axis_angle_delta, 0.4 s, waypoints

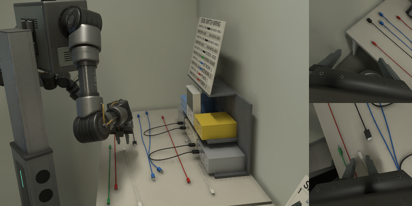R 262 -148 856, 28 32 -90, 75 -66 0, 31. L 333 320 929, 62 0 -79, 0 -100 0, 110. Base. Camera -509 -1403 1486, 58 76 -29, 78 -62 -5

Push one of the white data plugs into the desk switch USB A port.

right position: 0.6 0.4 -2.2; rotation: -0.01 0.03 1.00 6.0; gripper: 2.7
left position: 0.0 0.0 0.0
base: 0.0 0.0 0.0
